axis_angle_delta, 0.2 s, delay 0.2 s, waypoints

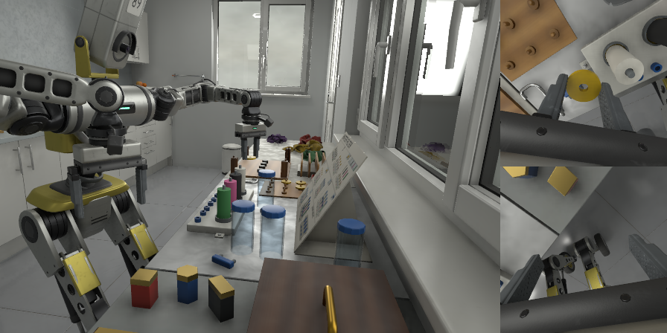R 361 -240 181, 0 0 -100, -30 -95 0, 110. L 298 434 155, 1 2 -100, -42 -91 -2, 41. Base. Camera 895 -660 420, -46 85 -24, 87 49 3

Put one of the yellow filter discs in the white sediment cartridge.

right position: 0.0 0.0 0.0
left position: -0.3 -6.1 0.8; rotation: -0.73 0.35 -0.58 1.0; gripper: 3.1
base: -0.1 0.0 0.0
